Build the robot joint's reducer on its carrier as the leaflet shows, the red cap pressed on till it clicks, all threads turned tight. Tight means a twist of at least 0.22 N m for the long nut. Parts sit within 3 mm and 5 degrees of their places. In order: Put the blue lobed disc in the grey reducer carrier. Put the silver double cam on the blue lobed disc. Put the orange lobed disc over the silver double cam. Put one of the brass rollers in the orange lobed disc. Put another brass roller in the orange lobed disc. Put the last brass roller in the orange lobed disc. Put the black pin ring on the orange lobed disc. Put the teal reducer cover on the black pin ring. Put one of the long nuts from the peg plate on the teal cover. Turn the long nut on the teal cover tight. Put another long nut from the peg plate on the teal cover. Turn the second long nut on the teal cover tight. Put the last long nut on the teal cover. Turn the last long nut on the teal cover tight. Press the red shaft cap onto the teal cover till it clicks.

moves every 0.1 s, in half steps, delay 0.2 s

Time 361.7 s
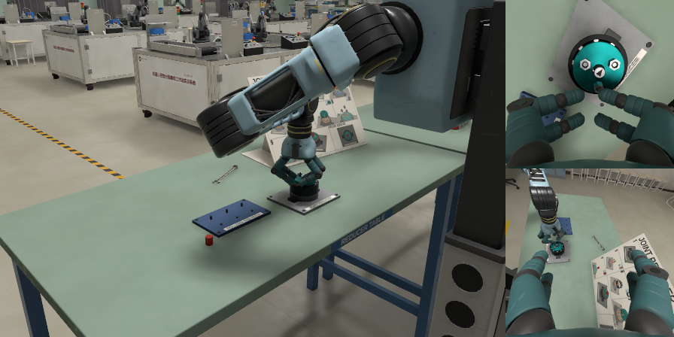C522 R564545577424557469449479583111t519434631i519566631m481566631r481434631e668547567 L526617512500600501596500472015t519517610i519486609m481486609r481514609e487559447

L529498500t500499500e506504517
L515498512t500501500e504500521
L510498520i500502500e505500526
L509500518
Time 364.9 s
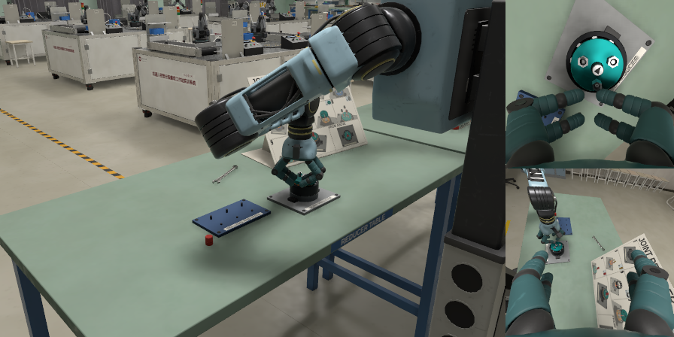C522 R563545577425558469449479583111t519434631i519566631m481566631r481434631e668547567 L526617512500600501596500472013t519515609i519486609m481486609r481514609e486559447

L511500517
L498500523
L479500526
L468498514i500504498
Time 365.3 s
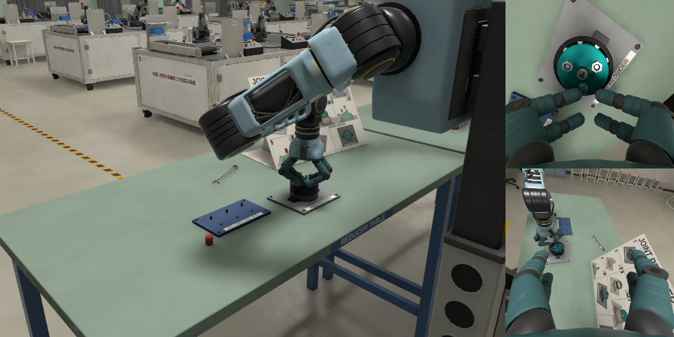C522 R563545577425558469449479583111t519434631i519566631m481566631r481434631e668548567 L531617512500600501596500473015t519514609i519483610m481486609r481514609e488560449

L472498494
L477498479i500501500
L475500480
L490502480t500496499i500499500
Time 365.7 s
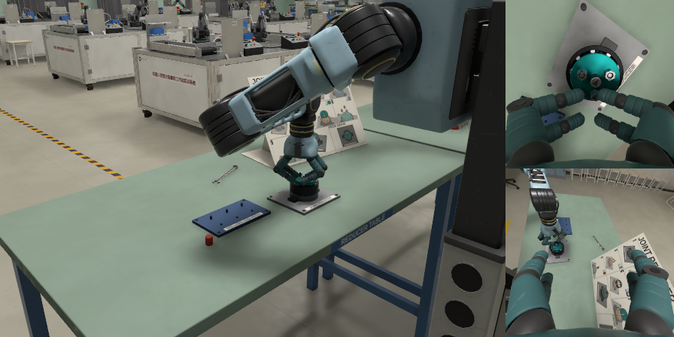C522 R564545578424557469449479584111t519434631i519566631m481566631r481434631e668548567 L528617515500600500596500472015t519517610i519486609m481486609r481514609e487560449

L523502480t500495498
L543500486
L538498496
L522498507t500501500
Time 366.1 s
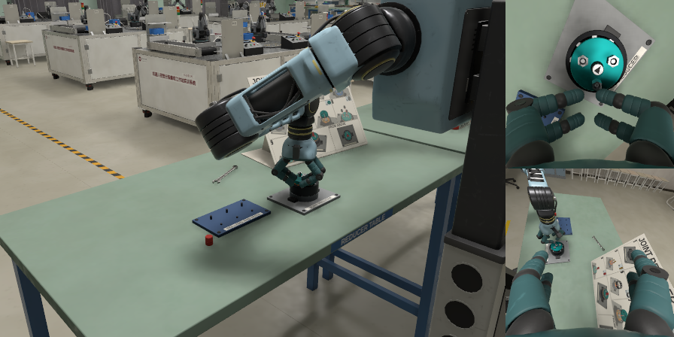C522 R563545577425558469449479583111t519434631i519566631m481566631r481434631e668547567 L528618511500600501596500472012t519514609i519486609m481486609r481514609e487559446

L511500517
L498500523
L478500524i500504499e496488512
L468498514i500505498
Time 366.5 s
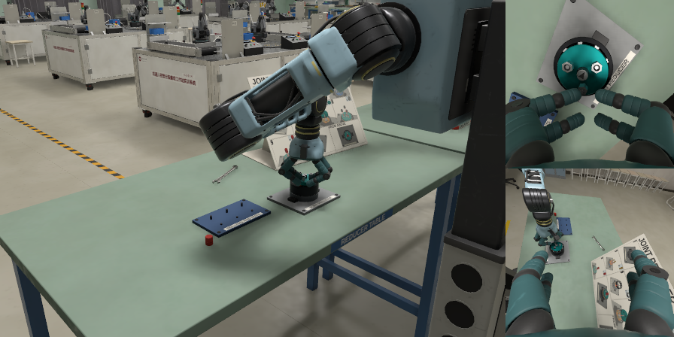C522 R563545577425558469449479583111t519434631i519566631m481566631r481434631e668548567 L531617513500600501596500473016t519514609i519482610m481486609r481514609e488561449

L470498494i500503499
L475498480i500501500
L474500479
L491502479t500496498i500499500
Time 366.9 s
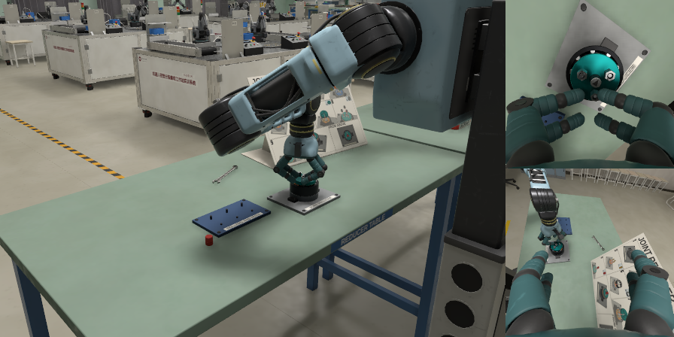C522 R564545578424557469449479584111t519434631i519566631m481566631r481434631e668548567 L528617515500600500596500472015t519517610i519486609m481486609r481514609e487559450

L523502480t500495498
L543500486t500495498
L538498496t500499500
L522498507
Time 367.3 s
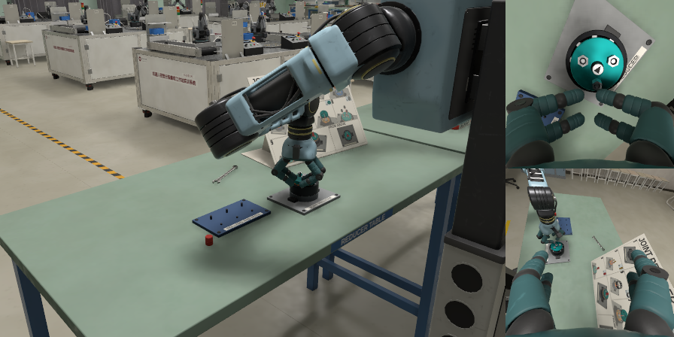C522 R563545577425558469449479583111t519434631i519566631m481566631r481434631e668547567 L527618511500600501596500472012t519514609i519486609m481486609r481514609e487559446

L513500516t500502501
L498500523
L478500524i500504499
L468500514
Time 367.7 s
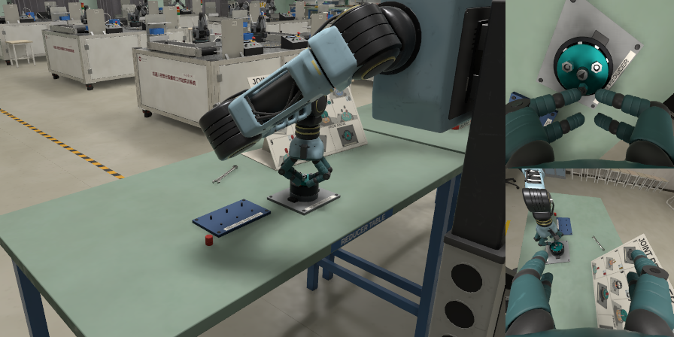C522 R563545577425558469449479583111t519434631i519566631m481566631r481434631e668548567 L531617512500600500596500473016t519514609i519482610m481486609r481514609e488560449

L470498494i500503499
L475498480i500501500
L475500480t500497499
L491500482t500496498i500499500
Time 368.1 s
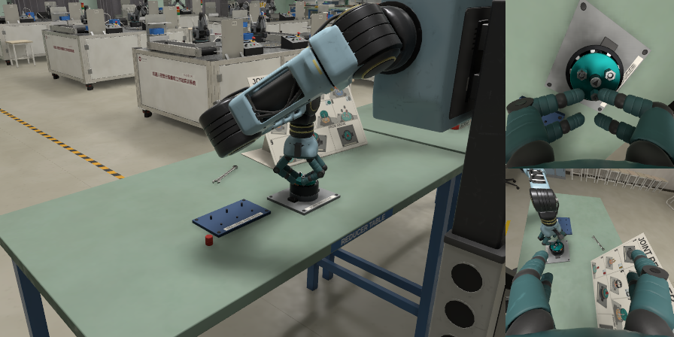C522 R564545578424557469449479584111t519434631i519566631m481566631r481434631e668548567 L527617515500600500596500472015t519517611i519486609m481486609r481514609e488560449

L524500482t500495497
L543500486t500495497e508508512
L539500494t500498499
L520498506t500501500
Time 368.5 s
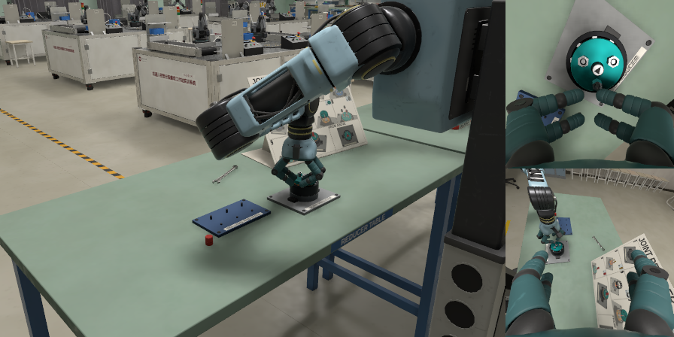C522 R563545577425558469449479583111t519434631i519566631m481566631r481434631e668547567 L527618512500600501596500472012t519514609i519486609m481486609r481514609e487559446

L511498517t500502501
L510498520i500502499
Li500504499
L508500509i500506498
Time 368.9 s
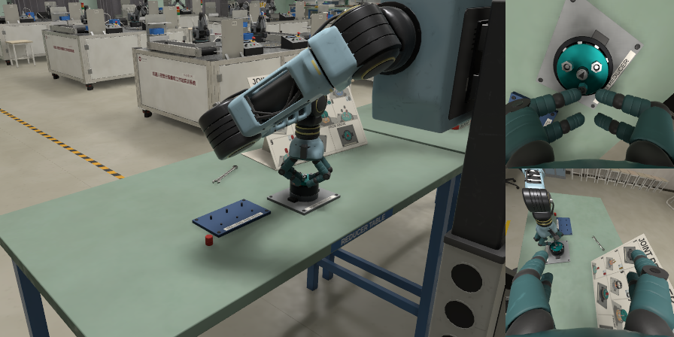C522 R563545577424558469449479583111t519434631i519566631m481566631r481434631e668548567 L531617512500600500596501473015t519514608i519483610m481486609r481514609e488560449

hold
Li500507497
Li500508496
hold
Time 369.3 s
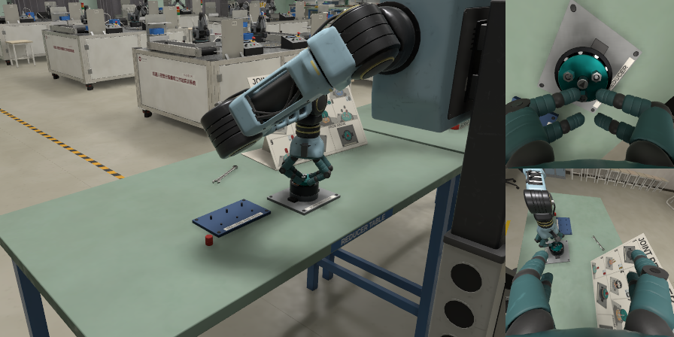C522 R563545577424557469449479584111t519434631i519566631m481566631r481434631e668548567 L532617515500600500596500473017t519514609i519482611m481486609r481514609e489561451

L492498498i500509495
L472498504i500509495
L464498500i500509495
L469498489i500506496
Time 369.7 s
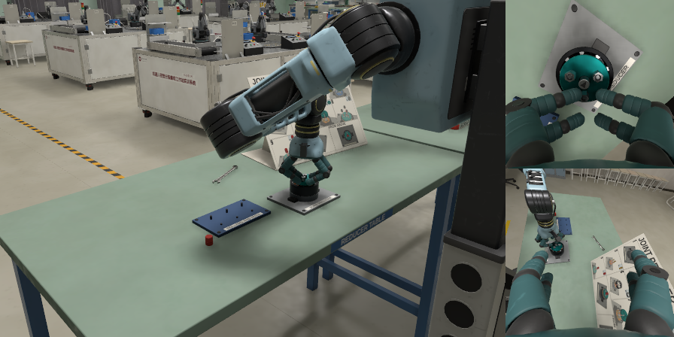C522 R563545577424558469449479583111t519434631i519566631m481566631r481434631e668548567 L531618515500600500596500472014t519514609i519485610m481486609r481514609e489560451

L476500482i500498501
L476502482t500497499i500495503
L493502483
L526502481t500495498
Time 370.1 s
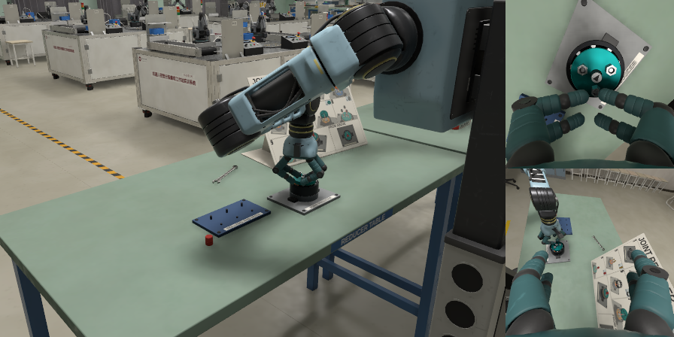C522 R564545577424557469449479583111t519434631i519566631m481566631r481434631e668548567 L527617513500600500596500472011t519517610i519490607m481486609r481514609e487559448

L543500486
L536498496t500499499i500499500
L520498509t500501500
L511498517
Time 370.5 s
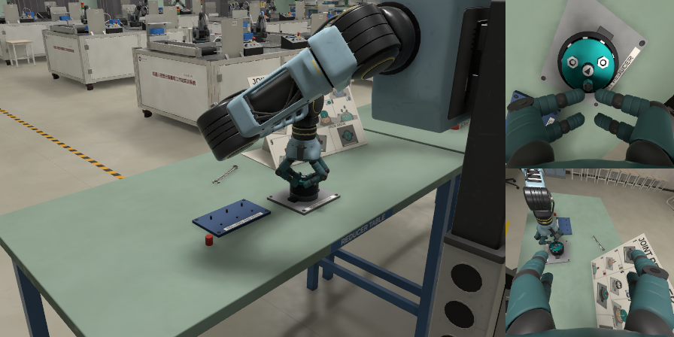C522 R563545577425558469449479583111t519434631i519566631m481566631r481434631e668547567 L530618511500600501596500472010t519513609i519486609m481486609r481514609e487560447

L496500524
L476500525i500503499
L467500512i500504499
L471498493
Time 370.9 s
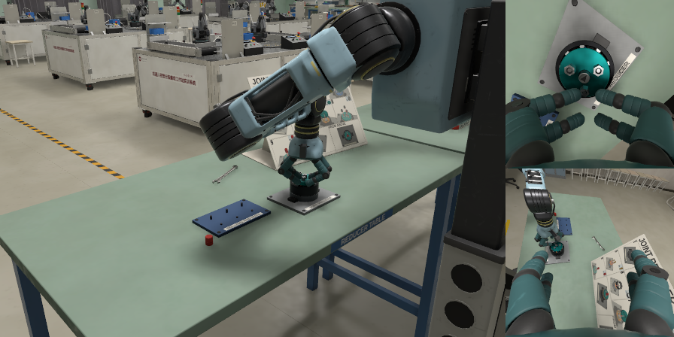C522 R563545577425558469449479583111t519434631i519566631m481566631r481434631e668548567 L530617514500600501596500473015t519514609i519483610m481486609r481514609e489561449

L477498479i500501500e485486481
L475500480
L492502481t500496499
L526502481
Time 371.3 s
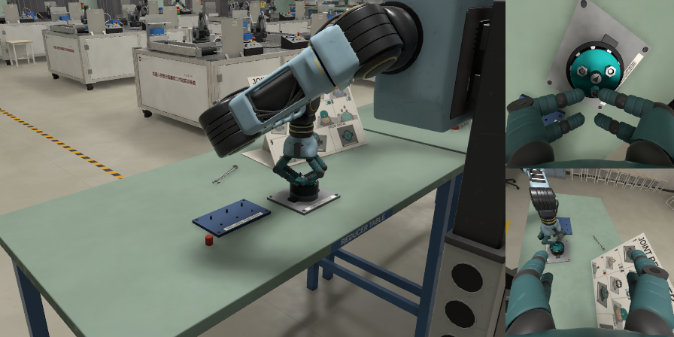C522 R564545577424557469449479584111t519434631i519566631m481566631r481434631e668548567 L527617514500600500596500472015t519517610i519486609m481486609r481514609e487559448

L543502486t500496499
L536500496t500499499
L520498509t500501500
L512498518
